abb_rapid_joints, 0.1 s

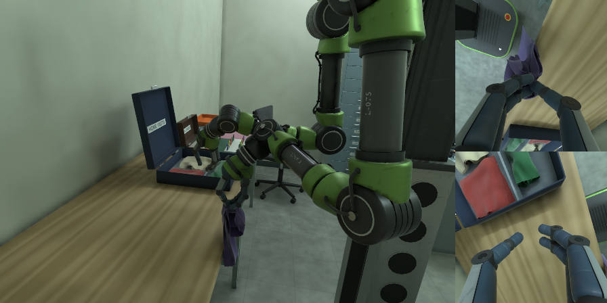R joints -10 -13 118 -33 -63 -151, 465 -243 963, 14 -23 -96, -93 30 -21, 25, tips 0 -22 146, 12 20 147, -12 20 147. L joints -56 -19 122 -44 -84 -106, 324 15 949, 15 -6 -99, 94 31 12, 0, tips 0 8 145, 12 -4 146, -12 -4 146. Torso joints 745. Base. Camera 227 762 1356, 14 -94 -31, -99 -16 5
T_ROB_R: MoveAbsJ [-10.1,-13.3,117.9,-33.3,-62.8,-150.7], vmax, fine, tool0;
T_ROB_R: g_MoveTo 24.7;
T_ROB_R: Set_thumb [0.0,-21.6,146.0];
T_ROB_R: Set_index [11.5,20.2,147.1];
T_ROB_R: Set_middle [-11.5,20.1,146.7];
T_ROB_L: MoveAbsJ [-56.3,-18.7,121.9,-43.6,-83.7,-106.3], vmax, fine, tool0;
T_ROB_L: g_MoveTo 0.0;
T_ROB_L: Set_thumb [0.0,7.7,144.8];
T_ROB_L: Set_index [11.5,-4.3,146.3];
T_ROB_L: Set_middle [-11.5,-3.6,145.5];
Set_torso [745.0];
Set_base [0.0,0.0,0.0];

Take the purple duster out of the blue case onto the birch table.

T_ROB_R: g_MoveTo 24.3;
T_ROB_R: Set_thumb [0.0,-21.5,146.0];
T_ROB_R: Set_index [11.5,19.8,147.0];
T_ROB_R: Set_middle [-11.5,19.8,146.6];
T_ROB_L: MoveAbsJ [-50.9,-15.9,119.9,-41.4,-82.1,-110.4], vmax, fine, tool0;
T_ROB_L: Set_thumb [0.0,-21.3,126.4];
T_ROB_L: Set_index [11.5,18.8,132.9];
T_ROB_L: Set_middle [-11.5,17.7,133.6];
Set_base [0.0,-0.2,0.0];
